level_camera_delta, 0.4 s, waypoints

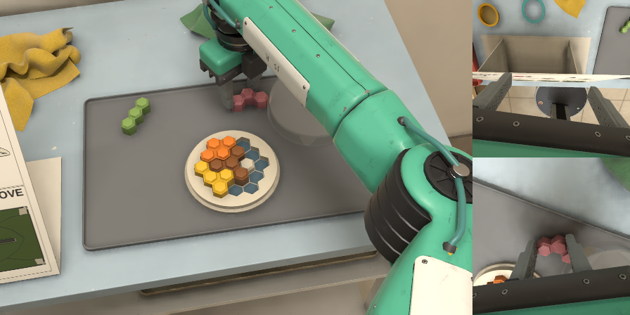R -13 673 571, -1 100 0, 78 0 63, 42. L -431 369 411, 0 100 0, 100 0 1, 110. Camera 701, -2 83 55, 100 3 0

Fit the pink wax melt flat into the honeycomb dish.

R500485500500500500492 L500500500500500500500
